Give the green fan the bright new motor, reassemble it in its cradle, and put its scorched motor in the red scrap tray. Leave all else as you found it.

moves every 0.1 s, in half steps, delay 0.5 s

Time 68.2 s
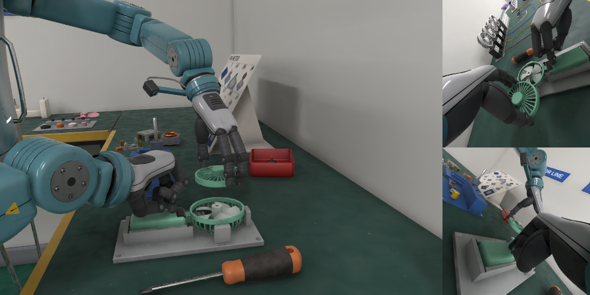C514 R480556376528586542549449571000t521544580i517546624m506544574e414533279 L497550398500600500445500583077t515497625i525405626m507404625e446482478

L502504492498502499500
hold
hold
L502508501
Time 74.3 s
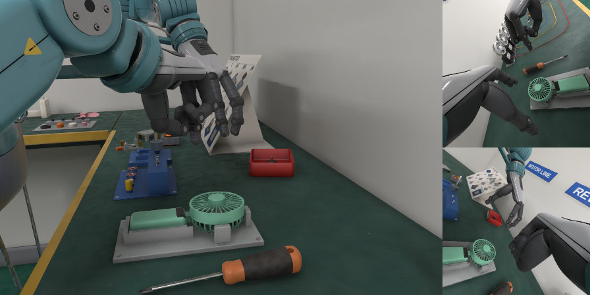C514 R491525360523591534551459575000t521544580i518548625m506544574e435524271 L493528397500600500435499576096t516511623i523400626m506395625e446470480

hold
hold
hold
hold
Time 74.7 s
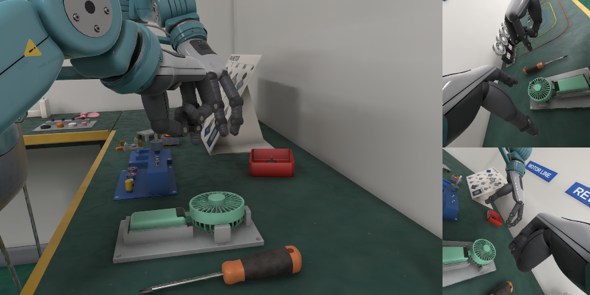C514 R491525360523591534551459576000t521544580i518548625m506544574e434524271 L493528397500600500435499576096t516511623i523400626m506395625e446470480

hold
hold
hold
hold
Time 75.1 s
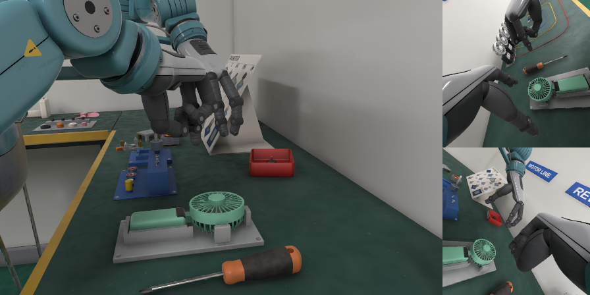C514 R491525360523591534551459576000t521544580i518548625m506544574e434524271 L493528397500600500435499576096t516511623i523400626m506395625e446470480

done
